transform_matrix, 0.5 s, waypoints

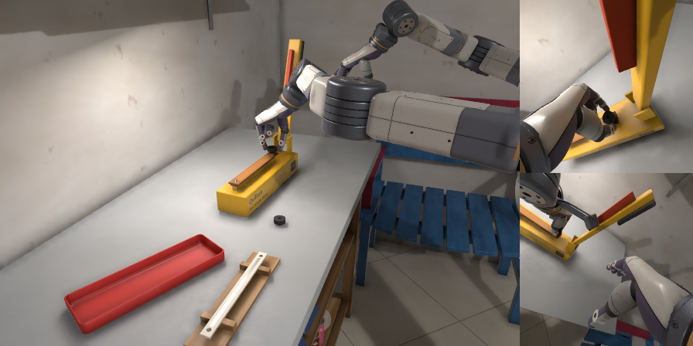R 545 -272 222, 0 0 -100, 100 0 0, 96, tips 15 -12 123, 21 106 124, 4 106 125, -13 107 122, -28 104 102. L 704 -73 101, 0 0 -100, -99 -14 0, 16, tips 14 -24 125, 15 -66 125, 7 -45 63, -10 -43 56, -22 -42 51. Base. Camera 224 806 475, 46 -78 -41, -87 -50 -3
right matrix: 0.000 1.000 -0.001 0.545 1.000 0.000 0.000 -0.272 0.000 -0.001 -1.000 0.222; gripper: 0.096; thumb: 0.015 -0.012 0.123; index: 0.021 0.106 0.124; middle: 0.004 0.106 0.125; ring: -0.013 0.107 0.122; little: -0.028 0.104 0.102
left matrix: 0.137 -0.991 -0.002 0.704 -0.991 -0.137 -0.004 -0.073 0.003 0.002 -1.000 0.101; gripper: 0.016; thumb: 0.014 -0.024 0.125; index: 0.015 -0.066 0.125; middle: 0.007 -0.045 0.063; ring: -0.010 -0.043 0.056; little: -0.022 -0.042 0.051
base: 0.000 0.000 0.000

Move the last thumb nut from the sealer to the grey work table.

left matrix: -0.681 -0.732 -0.008 0.704 -0.732 0.681 -0.003 -0.074 0.007 0.004 -1.000 0.102; gripper: 0.023; thumb: 0.015 -0.020 0.125; index: 0.015 -0.073 0.125; middle: 0.007 -0.043 0.073; ring: -0.010 -0.041 0.063; little: -0.021 -0.039 0.057
